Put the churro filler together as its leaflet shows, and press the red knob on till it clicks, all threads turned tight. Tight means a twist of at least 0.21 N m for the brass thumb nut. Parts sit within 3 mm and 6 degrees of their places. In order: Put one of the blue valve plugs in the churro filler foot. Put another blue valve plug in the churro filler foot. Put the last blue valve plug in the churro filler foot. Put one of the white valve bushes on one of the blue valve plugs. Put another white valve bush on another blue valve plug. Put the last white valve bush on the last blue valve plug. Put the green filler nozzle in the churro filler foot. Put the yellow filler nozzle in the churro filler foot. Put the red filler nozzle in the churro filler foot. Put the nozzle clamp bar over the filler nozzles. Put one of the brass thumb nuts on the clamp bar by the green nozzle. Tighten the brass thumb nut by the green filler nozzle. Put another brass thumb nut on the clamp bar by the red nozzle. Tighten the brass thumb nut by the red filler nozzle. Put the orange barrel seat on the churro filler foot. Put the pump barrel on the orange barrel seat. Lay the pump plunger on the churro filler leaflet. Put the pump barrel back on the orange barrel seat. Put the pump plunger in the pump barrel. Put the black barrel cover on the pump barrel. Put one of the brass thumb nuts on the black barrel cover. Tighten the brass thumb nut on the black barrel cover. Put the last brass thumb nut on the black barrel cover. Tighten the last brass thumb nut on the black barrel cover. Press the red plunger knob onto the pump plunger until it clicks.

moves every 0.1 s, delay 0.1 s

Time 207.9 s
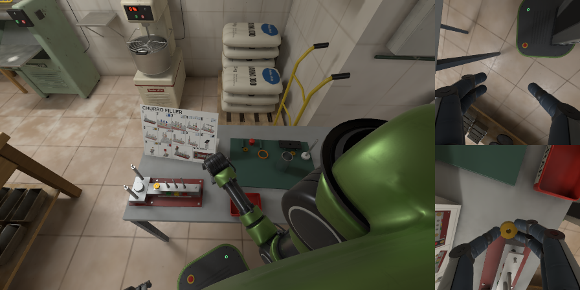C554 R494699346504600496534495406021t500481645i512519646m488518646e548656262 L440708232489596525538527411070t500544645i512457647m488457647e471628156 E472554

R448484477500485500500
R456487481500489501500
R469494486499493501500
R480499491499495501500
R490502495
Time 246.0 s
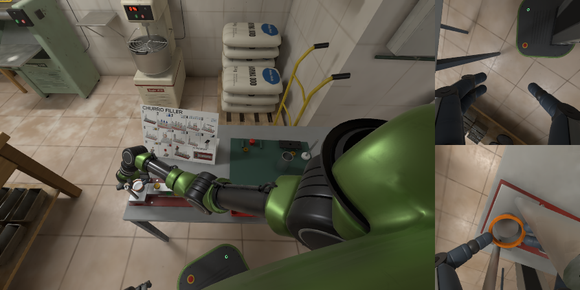C554 R404706339499600501588501547045t500470629i512532631m488531631e492634302 L440708232489596525538527411070t500544645i512457647m488457647e472628156 E472554

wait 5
R501505499
R501510499
R501512499
R501511499
R501508499
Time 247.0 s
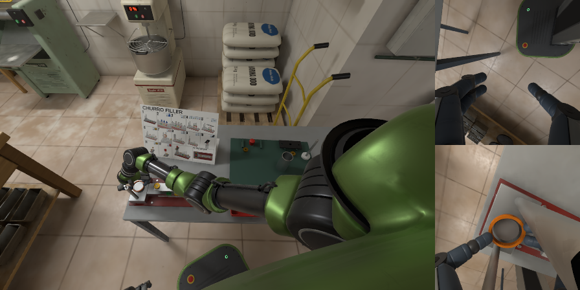C554 R404709339499600501588500547045t500470629i512532631m488531631e492633302 L440708232489596525538527411070t500544645i512457647m488457647e472628156 E472554

R501506499501500501500
R502504499
hold
hold
hold
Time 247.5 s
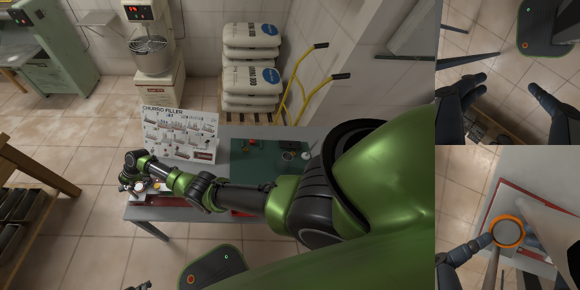C554 R404711339498600502588501547045t500470629i512532631m488531631e492633302 L440708232489596525538527411070t500544645i512457647m488457647e472628156 E472554

Rt500509496i500492498m500493498
Rt500499500i500499500m500499500
Rt500498500i500502502m500502502
Rt500497502i500503504m500503504
Rt500495506i500504504m500504504
hold
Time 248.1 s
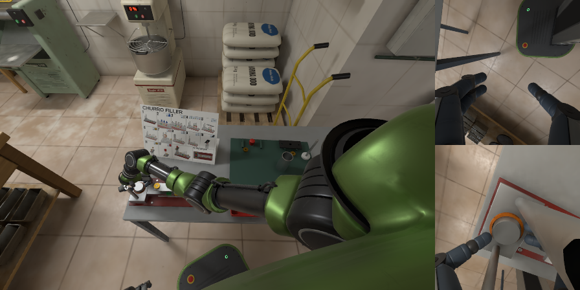C554 R404711339498600502588501547050t500467630i512534634m488534634e492633302 L440708232489596525538527411070t500544645i512457647m488457647e472628156 E472554

Rt500497503
Rt500499501
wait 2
R501494499
R501488500
R503478500499500499500
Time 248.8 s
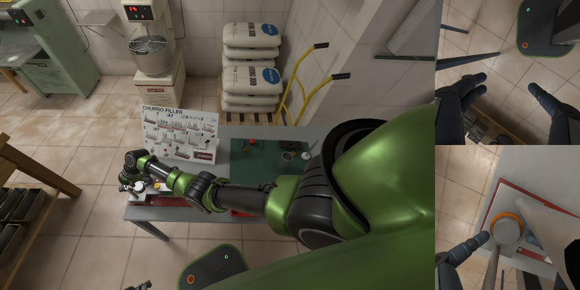C554 R404711339498600502588501547055t500463634i512536636m488536636e492633302 L440708232489596525538527411070t500544645i512457647m488457647e472628156 E472554

R508469502498501497500
R524465509497504495500
R538466515497506494500
R537476514
R525486509499503497500
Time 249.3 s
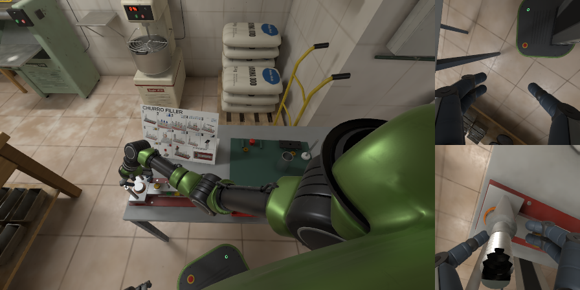C554 R411699342503600499590498543055t500463634i512536636m488536636e496636302 L440709232490596525538527411070t500544645i512457647m488457647e472628156 E472554

hold
hold
hold
hold
Rt500499501i500501501m500501501
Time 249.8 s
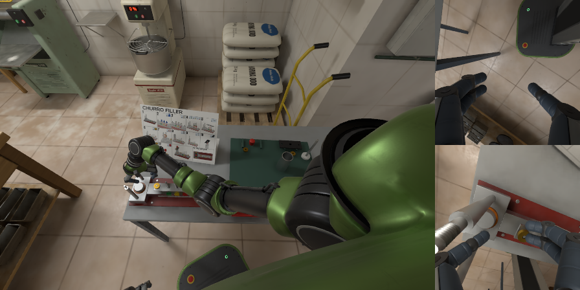C554 R415697344505600499591496542055t500463634i512536636m488536636e499638301 L440708232489596525538527411070t500544645i512457647m488457647e472628156 E472554

Rt500494504i500505504m500505504
Rt500482510i500517510m500517510
Rt500474511i500528510m500528510
Rt500470506i500526507m500526507
Ri500520501m500520501
hold
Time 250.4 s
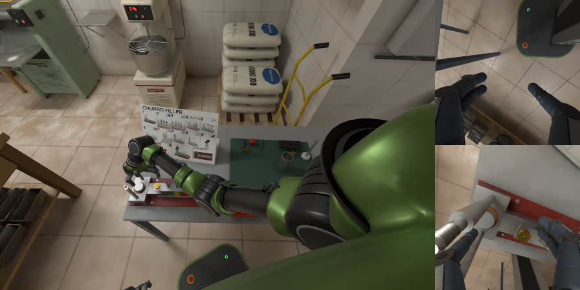C554 R415697344505600499591496542111t500435646i512564647m488564647e499638301 L440708232489596525538527411070t500544645i512457647m488457647e472628156 E472554

hold
Rt500499500
R503498500t500504500i500496500m500495500
R513497503500502500500t500512500i500488500m500488500
R526495507499503500500i500488500m500488500
R543493512500505500500t500511500i500489500m500489500
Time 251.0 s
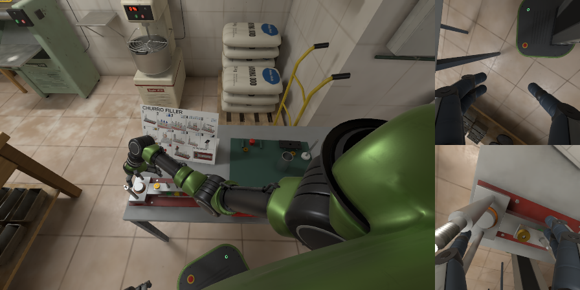C554 R416697344505600499591496542120t500431646i512568647m488567647e500639301 L440708232489596525538527411070t500544645i512457647m488457647e472628156 E472554

R557491517500507500500t500511500i500489500m500489500
R569490520500510500500t500511500i500489500m500489500
R576489522500511499500t500511500i500489500m500489500
R580489522500513499500t500509500i500496500m500496500
R581489522500513499500t500504500i500496500m500496500
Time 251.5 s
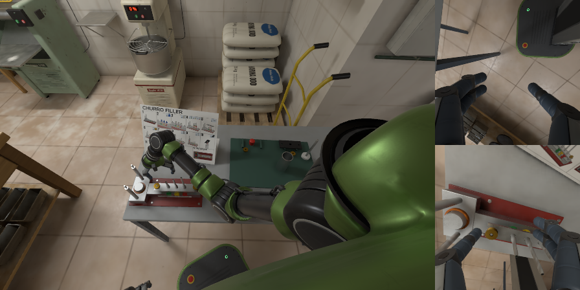C554 R437694350504600498595497532084t500448646i512550647m488549647e514646298 L440708232490596525538527411070t500544645i512457647m488457647e472628156 E472554

R581489522500514499500t500499500i500499500m500499500
R581490521501515499500t500506500i500493500m500493500
R582490519501515499500t500502500i500498500m500498500
R582491518501516499500t500510499i500493500m500492500
R583491517500516499500t500499500i500501500m500501500
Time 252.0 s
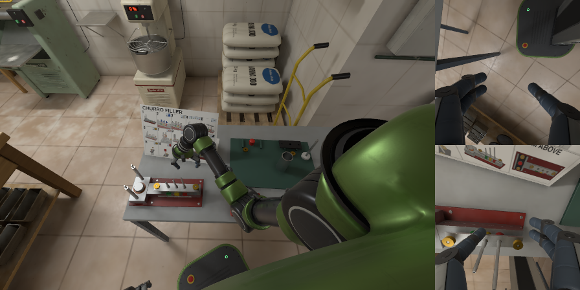C554 R468690359504600497599496514072t500455646i512544647m488544647e529652292 L440708232489596525538527411070t500544645i512457647m488457647e472628156 E472554

R583492517500516499500t500497500
R583493516500516499500
R583493514500516499500
R583494513501515499500
R583494512501515499500
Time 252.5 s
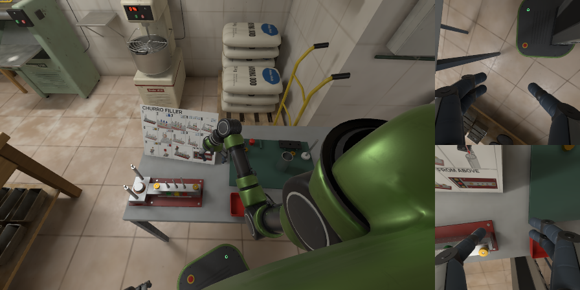C554 R501687365503600497600496492073t500454646i512545647m488544647e539655286 L440708232489596525538527411070t500544645i512457647m488457647e471628156 E472554

R584495511501515499500
R584495510500515499500
R584496509500514499500
R584496508500513499500
R584497507500513499500
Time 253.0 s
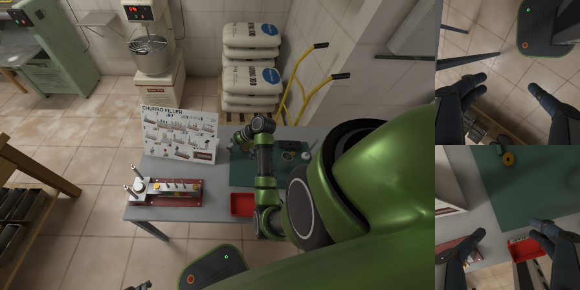C554 R533685369503600497596497472074t500454646i512545647m488544647e544655284 L440708232489596525538527411070t500544645i512457647m488457647e471628156 E472554

R584498506500513499500
R583498505500512499500
R581498504500511499500
R576498504501509499500
R569499503501508499500
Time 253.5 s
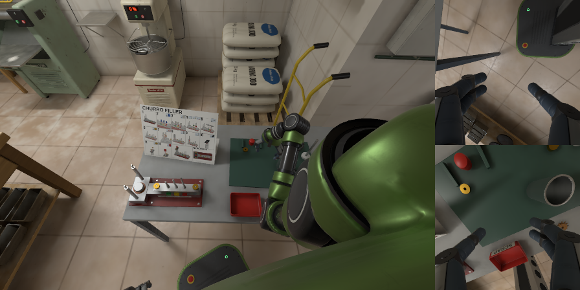C554 R565684371502600496590497456074t500454646i512545647m488544647e551654289 L440708232489596525538527411070t500544645i512457647m488457647e471628156 E472554

R558500502501506498500
R548501501501505498500
R534504500
R522506500501502499500
R511506500
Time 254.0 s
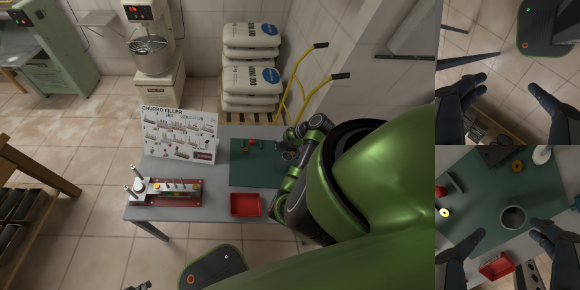C554 R588685372503600497586496449074t500454646i512545647m488544647e558652294 L440708232489596525538527411070t500544645i512457647m488457647e471628156 E472554

hold
hold
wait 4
R498500499
R497500499
hold
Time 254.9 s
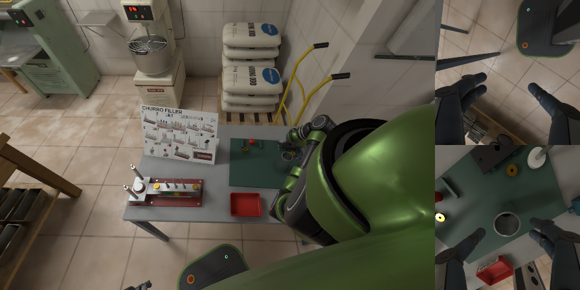C554 R591686372503600498585496448074t500454646i512545647m488544647e559651294 L440708232489596525538527411070t500544645i512457647m488457647e471628156 E472554

hold
hold
hold
R499508499
R499517499
R499523498
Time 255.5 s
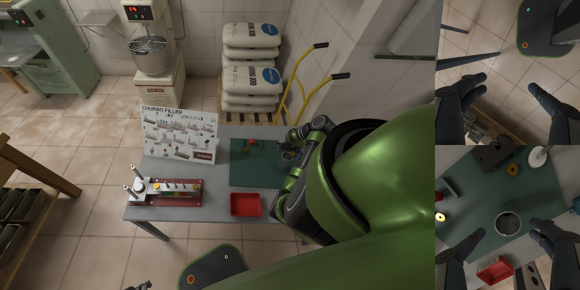C554 R590687372503600498585496448074t500454646i512545647m488544647e559652294 L440708232489596525538527411070t500544645i512457647m488457647e471628156 E472554

R499524499
R500519499
R500513499
R500507499
hold
